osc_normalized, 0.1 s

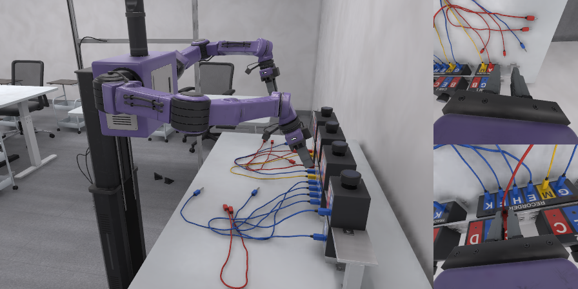R 642 -99 1007, 47 0 -88, 1 100 0, 13. L 506 381 1113, 29 -7 -96, 24 97 0, 26. Base. Camera 559 -1087 1446, -20 91 -37, 98 21 -1

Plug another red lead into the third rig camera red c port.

[0.017, -0.003, 0.005, 0.000, 0.000, 0.000, 1.00, 0.000, 0.000, 0.000, 0.000, 0.000, 0.000, 0.45, 0.000, 0.000, 0.000]
